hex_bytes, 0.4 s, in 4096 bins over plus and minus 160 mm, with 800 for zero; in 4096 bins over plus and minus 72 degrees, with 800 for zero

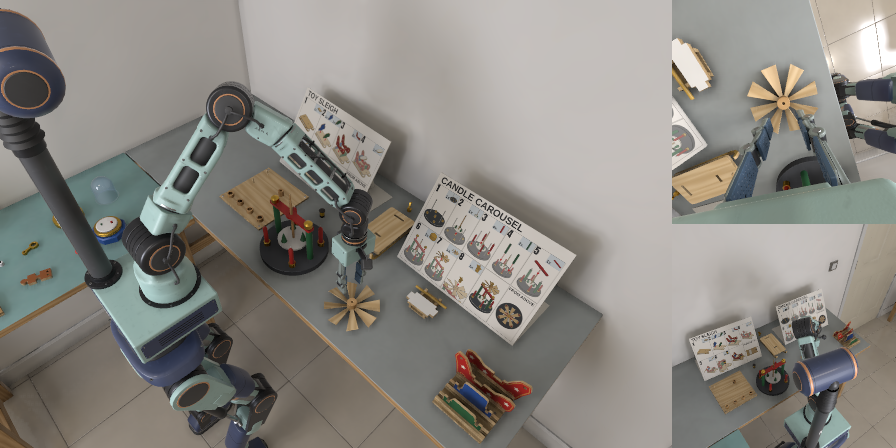R 46 1039 765, -1 100 0, -81 -1 -59, 43. Base. Camera 1148, 0 73 69, 100 0 0

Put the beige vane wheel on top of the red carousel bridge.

89381DA0C8058037EAB05800800800
